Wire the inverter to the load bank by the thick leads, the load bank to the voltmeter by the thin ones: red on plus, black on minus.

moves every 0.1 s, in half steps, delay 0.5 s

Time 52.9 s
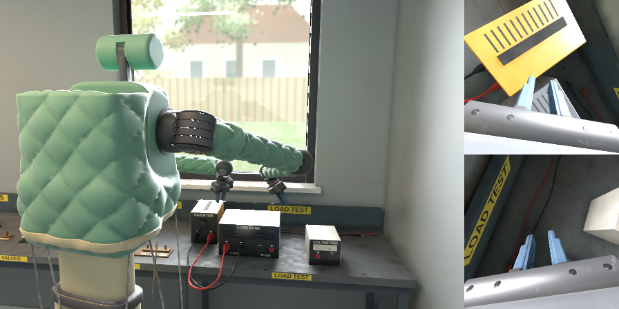C509 R578650735550586488539466414024e567567620 L487637710489590543580483557024e365577704

R496496499 B517448496
B516450496
B516452496
B515454496
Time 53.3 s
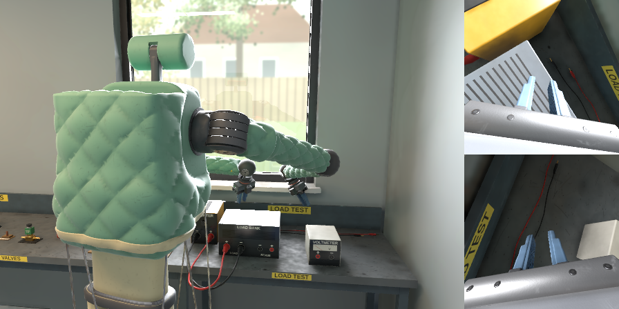C509 R610650732549586488538466414024e601567617 L519637708489590543581483556024e400577703

B514457496
B513461497
B512465497
B511468498
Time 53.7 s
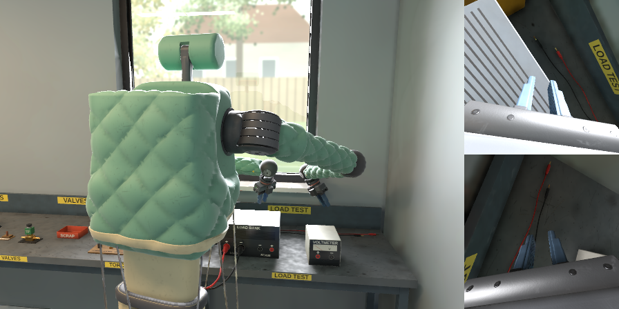C509 R636650729549586487537466413024e625567613 L544637706490590543582483555024e425577703

B509472498
B508477498
B507482499
B505486499
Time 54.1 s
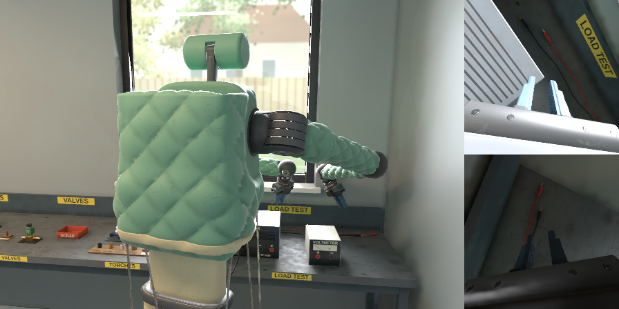C509 R654651726549586487536466413024e640567611 L563637704490590543582483554024e441577702

B503490499
B501495500
hold
hold
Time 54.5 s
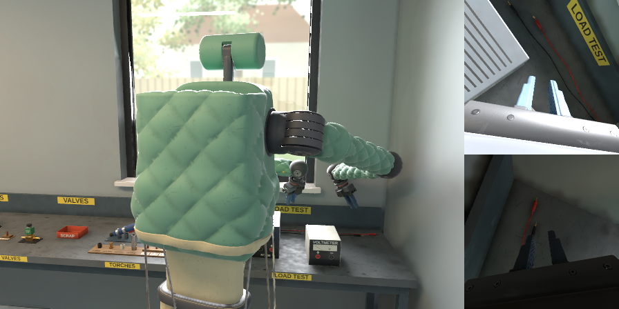C509 R668650724549586486535466413024e656567609 L576637703490590543582483554024e457577702

hold
hold
hold
hold
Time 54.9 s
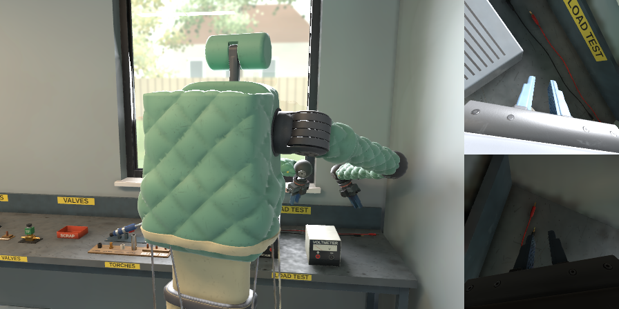C509 R671650724549586486535466413024e659567609 L580637702491590543582483554024e460577702

hold
hold
L494498501
R500498498504502500500 L491502511500496500500
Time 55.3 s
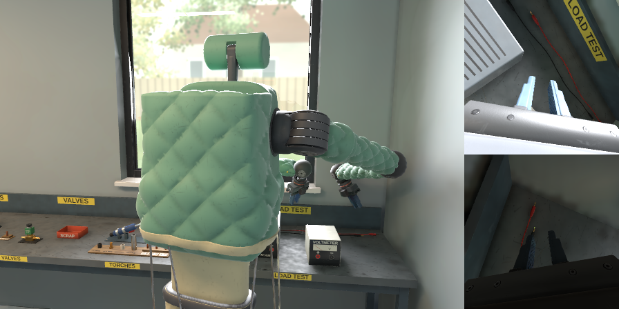C509 R671650724549586486535466413024e659567609 L579637702491590543582483554024e460577701

R506504501508506499500 L487510524500488500500
R516512502512512501500 L477520543500480500500
R523518505516518502500 L467530562500472500500
R529524506522522501500 L455540580500464500500
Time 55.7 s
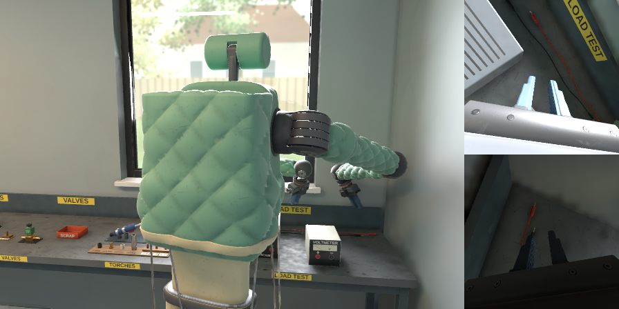C509 R671650724549586486535466413024e659567609 L579637702491590543582483554024e460577701

R531526506526522501500 L448548585500460500500
R533528504528524501500 L442554584500458500500
R533528504528526499500 L438556582502456500500
R533530504526526499500 L435556577502456502500e504534485
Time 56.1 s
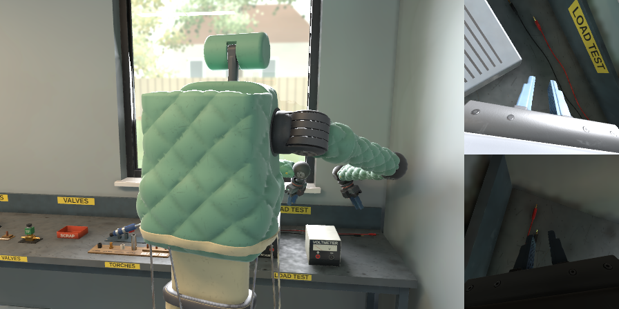C509 R675653725547588490527474407024e659569607 L575642712484590541574483566024e458579701

R533530504526526501500 L432558573500454504500e510536483
R529528503524524499500 L437554562500458504500
R525522503520520500500 L449544547502466504500
R516516502514514500500 L462530531502474504500
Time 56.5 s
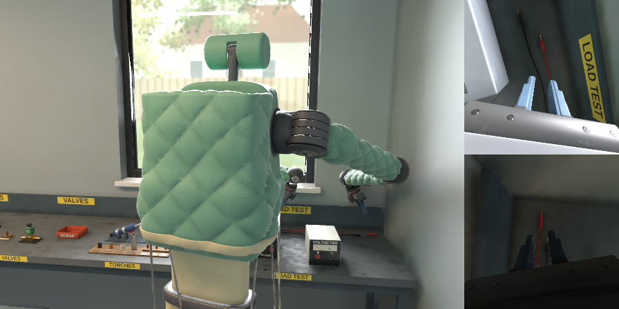C509 R683661726546589499509494401024e659574604 L563654731472590534549483586024e454584699

R510506499510508499500 L474516517500484502500
R502498498 L487506508
hold
R496496499500500500500 L498496498500500500500
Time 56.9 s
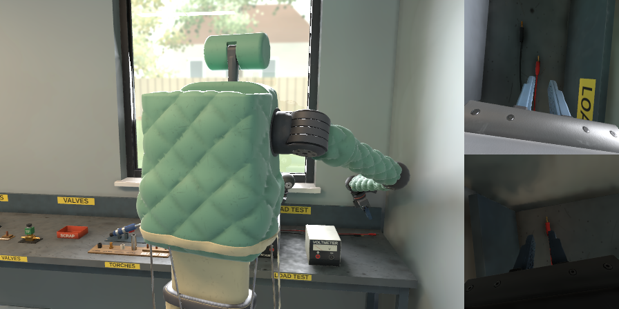C509 R690668727546588506491511401024e659578602 L550667745460589523520484597024e453590697

hold
R498496500
hold
L500498496
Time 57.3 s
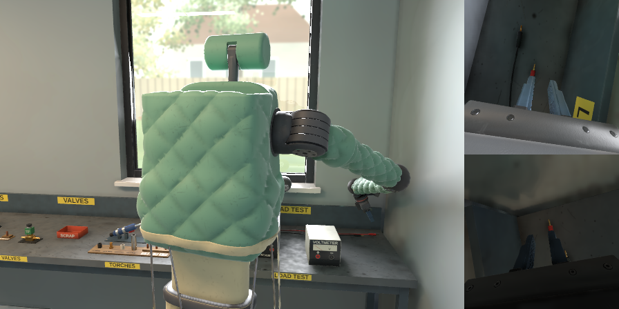C509 R692669727547588508487516402024e659579601 L547669748457588520513484598024e453590696

hold
hold
hold
R498506496498500500500 L496506499498500500500
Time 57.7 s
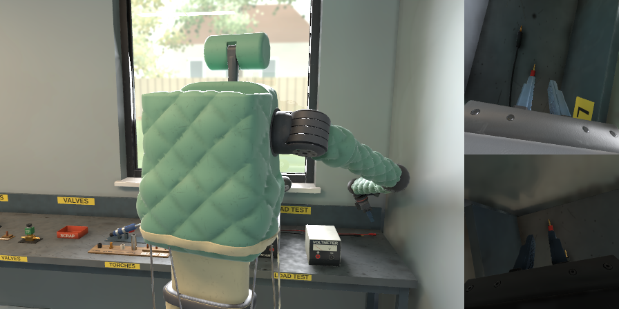C509 R692669728547588508487516402024e659580601 L547669748457588520513485598024e453590696

R500518496494502501500 L492520497494500501500
R503534494488502501500 L487536496490500501500
R507548491484502502500 L483550496486500502500
R507554491484502502500 L483556496484500502500
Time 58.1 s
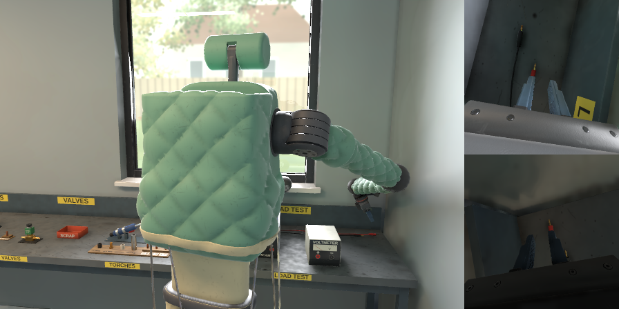C509 R692669728547588508487516402024e659579601 L547669748457588520513485598024e453591696

R505554489486500502500 L485554496486500502500
R503542490492500501500 L491544495492500501500
R501526492496500499500 L496528497496500500500
R498512496 L496514497
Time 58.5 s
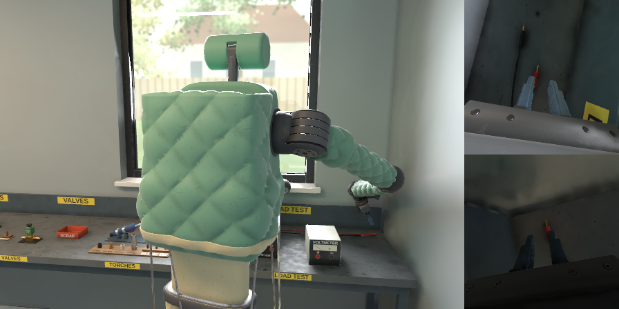C509 R693677727546589500486508401024e653582607 L545677747456589513513492599024e455593695

R496504497 L496506499
L496502499
L498500498
R496494499500500500476 L498498498500500500476
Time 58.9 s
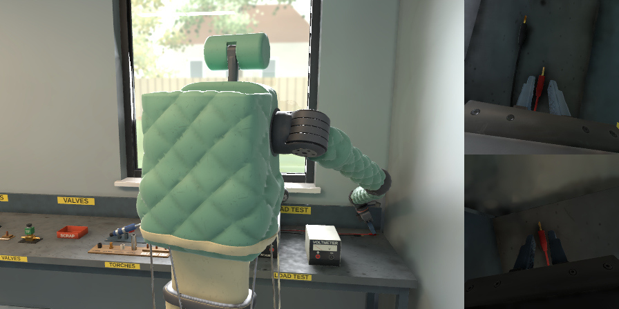C509 R695688725545589493485500401024e645587613 L544688747455589506513500599024e458597692

hold
hold
hold
hold
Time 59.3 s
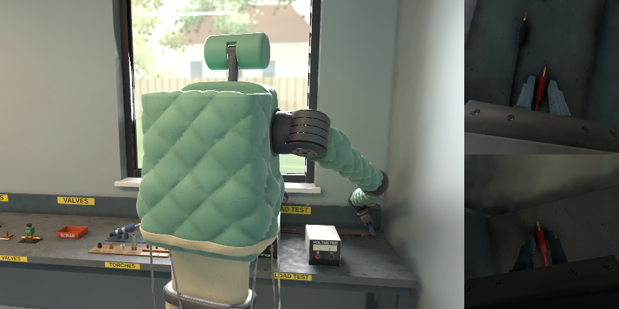C509 R694689725545589493486500401024e644587614 L543689747455589506513500599024e458598692

hold
hold
hold
hold
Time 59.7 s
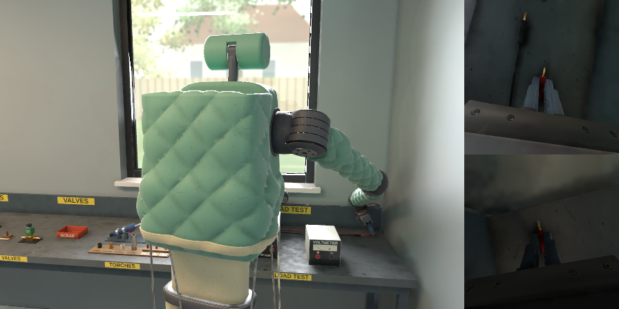C509 R694689725545589493486500401010e644587614 L543689747455589506513500599010e459598692

hold
R498494496
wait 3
R498484496 L500488498
R496474497 L501476496500502498500
R495464491496496499500 L507456491500504496500
R494458483492492499500 L514438484499508494500e500490504
R495454474486488498500 L523420473501514490500
R498452468481484496500 L527408460499520488500
R498452470477482495500 L531400456498524486500
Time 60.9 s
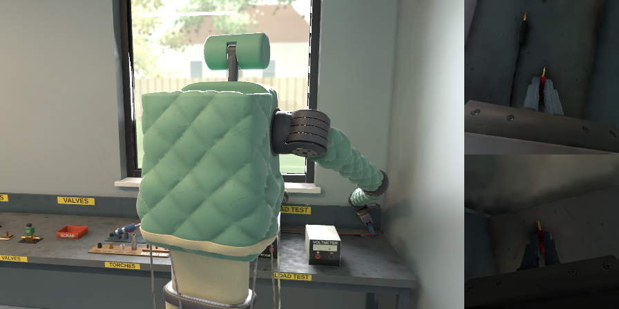C509 R694688725545589493486500401010e646586613 L544688747455589506514500599010e458597692

R501454474475480495500 L532402450498524484500
R499456478473478495500 L530402446496526484500
R501454478471478495500 L529400442496528484500
R500452484471480495500 L524402437496528484500e489480509
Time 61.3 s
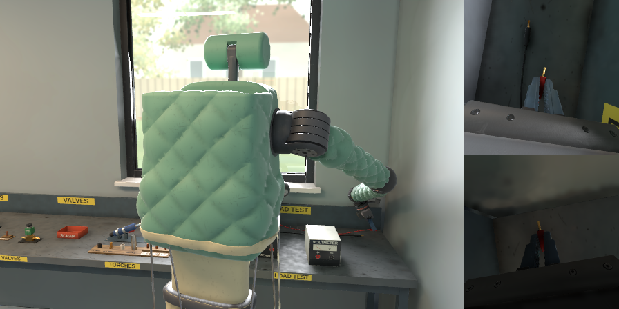C509 R694680721547587489493492401010e653581608 L548673742461591510522498597010e451592696

R500454486471482495500 L522406431496526484500e491486507
R499452488471480495500 L517410427496526486500e491484507
R499452488471480495500 L515412422494528487500
R501452488471480495500 L512414416494528487500
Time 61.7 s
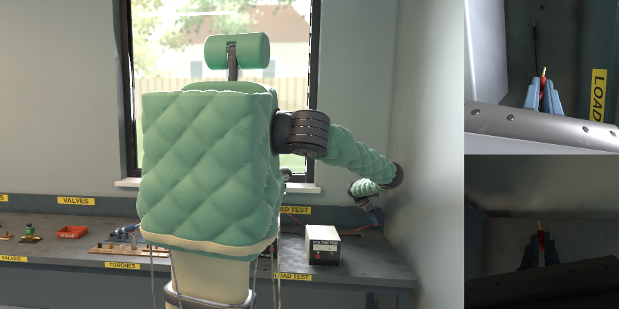C509 R694670716553583481509473404010e657575607 L555652731475595515541496591010e443585699

R499454488471480495500e478496531 L509418412494528487500
R496456484471482495500 L509424410495528489500
R494454483471482495500 L512428404497530490500
R494458485475484497500 L513442412497526490500
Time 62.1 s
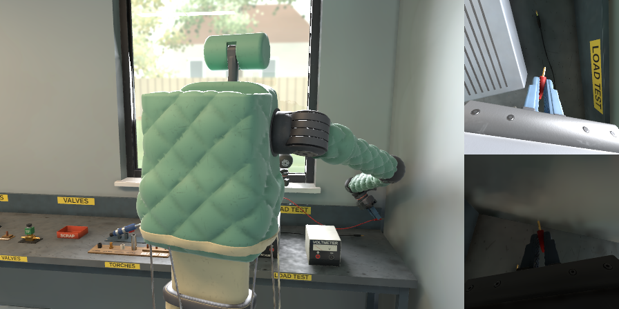C509 R695662713558577473520455413010e657571608 L560634718487598517556493582010e440582701

R494466485480486498500 L513450422495522493500
R495476489484490498500 L507466445495516495500
R497484490490494499500 L504478465498510496500
R495490495 L500490482
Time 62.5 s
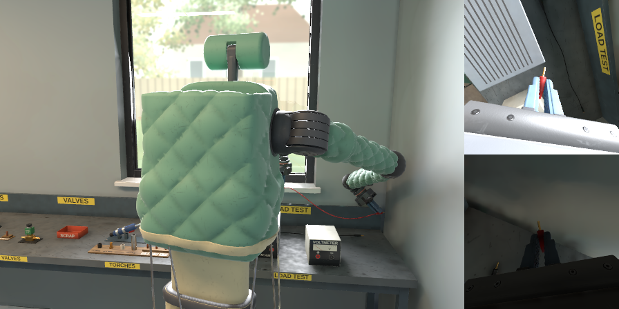C509 R695651710566567466531434431010e659565609 L563614697502599515574489566010e438577702

hold
L498498498
hold
hold
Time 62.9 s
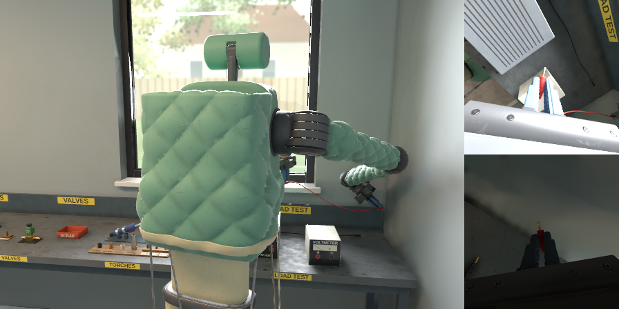C509 R694646708570562464536426444010e660562609 L565606683509599512582486556010e440576703

B500501500
B498508501
B495519502
B492531502
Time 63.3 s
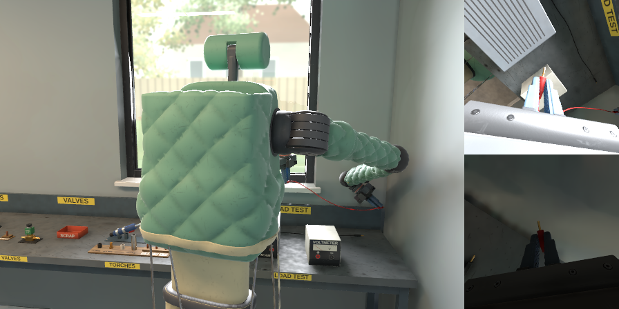C509 R694645707570561463537425446010e660562609 L566605681509599511583486554010e440576703

B490542503
B488551504
B486555504
B486555505
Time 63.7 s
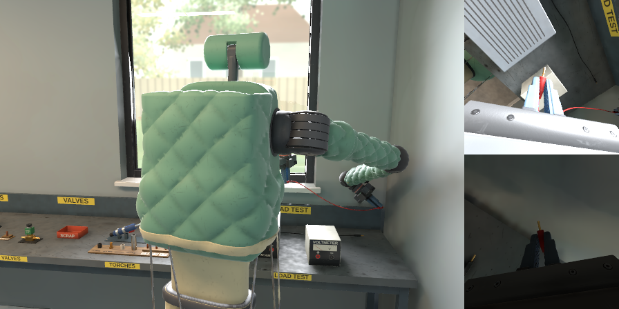C509 R692646708570561463538425446010e656562610 L564605681509599511583486554010e435576703

B486554506
B488547505
B489539504
B492528504
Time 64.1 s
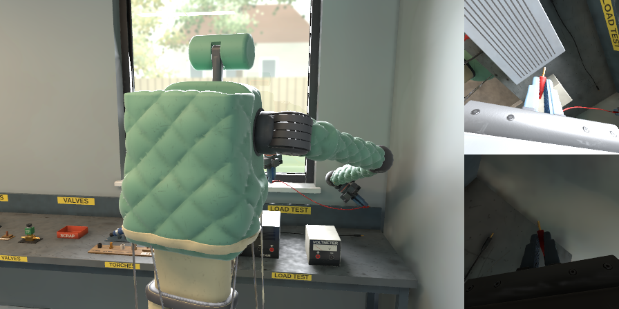C509 R669644713571561464538424446010e634561614 L541605685510599511582486555010e411576705

B496515503
hold
hold
hold
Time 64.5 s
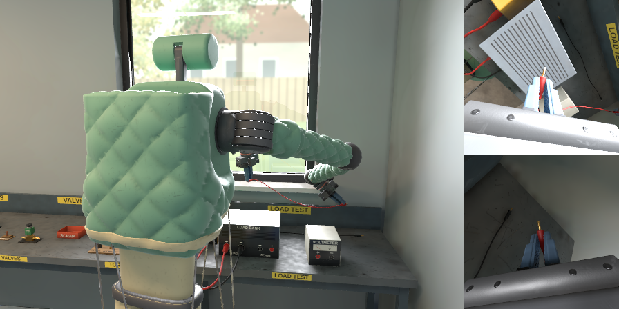C509 R646644718571561465538424447010e616562619 L518605688510599511581486556010e394576707

hold
hold
hold
hold
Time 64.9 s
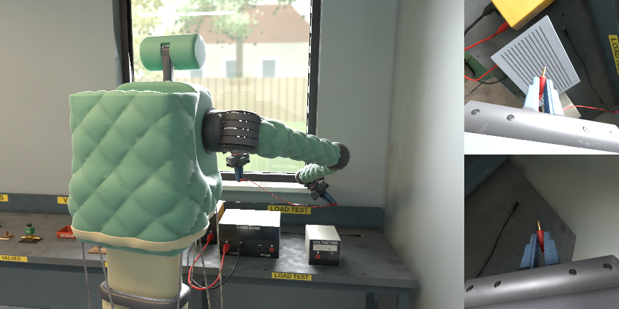C509 R637645720571561465539425447010e607562621 L510605689509599512581486557010e385576708

hold
hold
R500490486500498502500 L497498492500502500500
R498480470502496504500 L492500485502504500500
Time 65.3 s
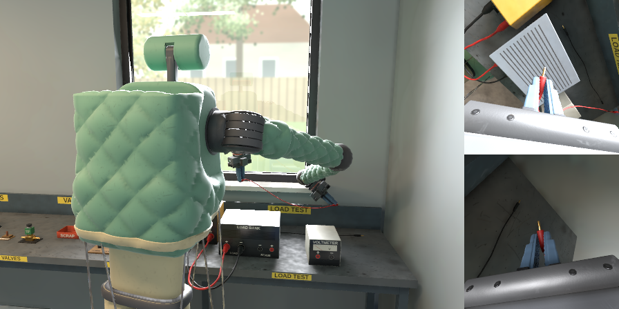C509 R638645720571561466539425447010e607562621 L510605689509599512581486557010e384576708

R500468450503492508500 L488502471502508500500
R499460430503488512500 L485506462504512500500
R501454409506486515500 L484510454504516500500
R501452397506484517500 L483514448504518501500
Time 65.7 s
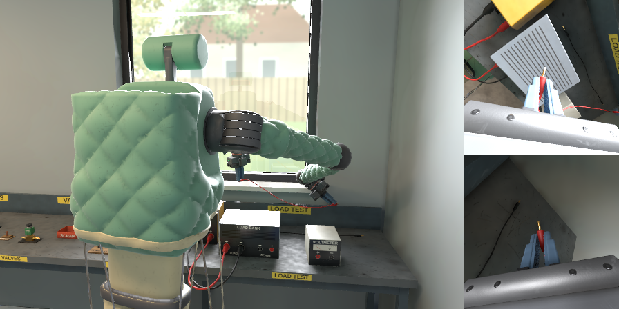C509 R638645720571561466539425447010e609561619 L510605689509599512581486557010e384576708

R501456393506484517500 L485518447504518501500
R499464391506484517500 L486522449504516501500
R496472386506484519500 L486528449506516503500
R494478388506484517500 L490530449506518503500
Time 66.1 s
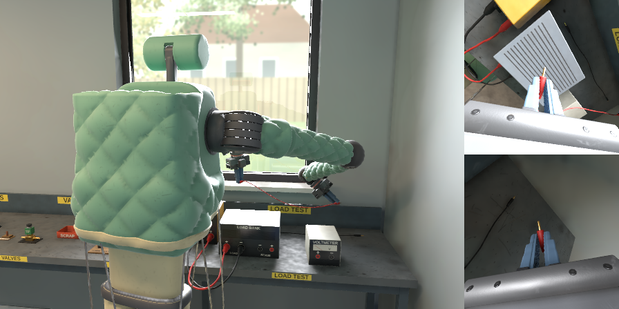C509 R638638708569567473548429448010e623554600 L508607683510599513585484550010e383577707

R492484384508482517500 L491536447506518503500
R486492383510482519500 L495540446506516503500
R482500383510484519500 L499544446508516503500
R478510386512482519500 L504548447509518505500
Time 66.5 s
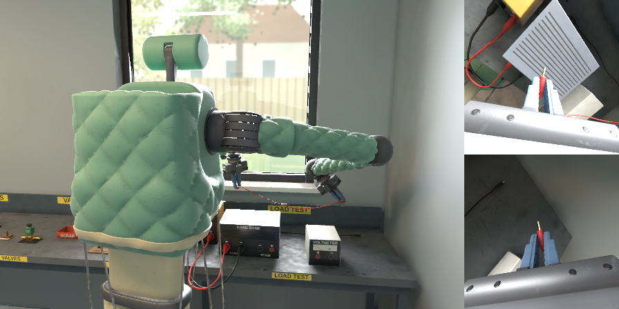C509 R639631687564576484562438451010e633548578 L506611673511598515591484539010e383579706

R472522389512482519500 L510556448509518505500
R467532395512482519500 L518558451511518505500e551530486
R459546400514480518500 L524568453513518506500
R454554409517480520500 L533572454513518506500e576504493
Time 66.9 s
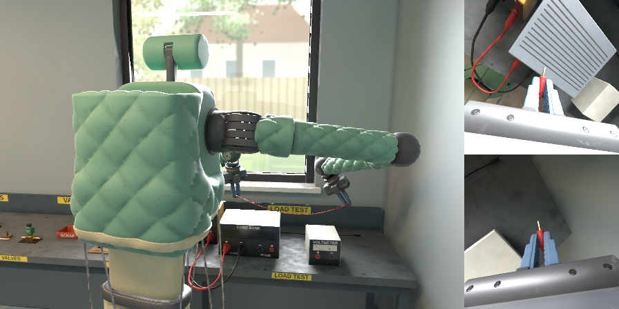C509 R636628659553585499577452457010e640542538 L505620660510598520596485525010e388583705

R450566422517480520500 L540576461513518506500e590484497
R446576434517480520500 L546580466513516506500e591498489
R437586449517480520500 L555586473513516508500e590520475
R437588465518482518500 L558584479513516508500
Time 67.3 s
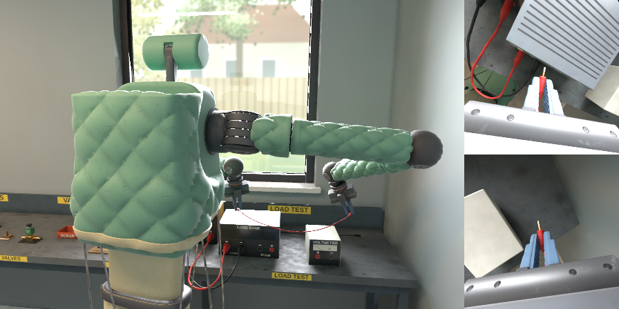C509 R630634635540591515588467465010e637537510 L508633649510596526599487510010e399589702

R441584479516484516500 L555576487513514506500
R448572488512486513500 L547564492513510504500
R461548495509490509500 L534544496508508503500
R473530497507494507500 L522528495504506501500
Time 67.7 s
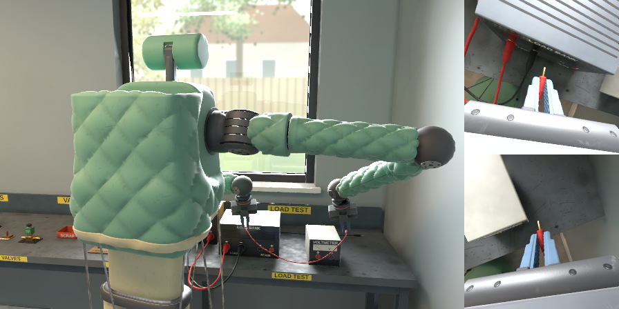C509 R619650619523592531596485476010e634534497 L518652640508593535600493496010e418590699

R486510500 L508510497502502500500
R492502499500498500500 L500500498
hold
R498496498
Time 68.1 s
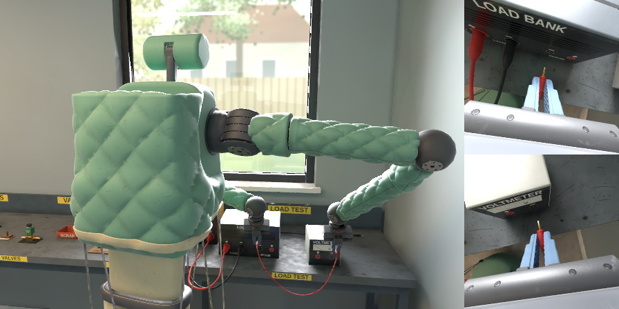C509 R608668615508590543599498486010e635538500 L530668638506590543599500486010e432593693

hold
hold
R498498500
hold
